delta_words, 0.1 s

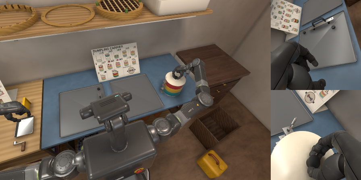R 389 819 811, -4 100 -3, -74 -1 67, 18, tips 15 30 124, 25 63 125, 7 62 125, -10 43 56, -22 42 51. L -580 713 351, 0 100 0, -75 0 -66, 18, tips 15 -23 124, 15 -70 125, 6 -44 74, -10 -40 66, -22 -40 59. Base. Camera 985, 4 78 63, 100 -5 0

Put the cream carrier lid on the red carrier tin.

R left 2 down 1 away 2 close 15t502520494i497489497m499492497r500500500l500500500 L right 0 close 1t500501501i500500500m500501499r500500500l500500499 B500500500
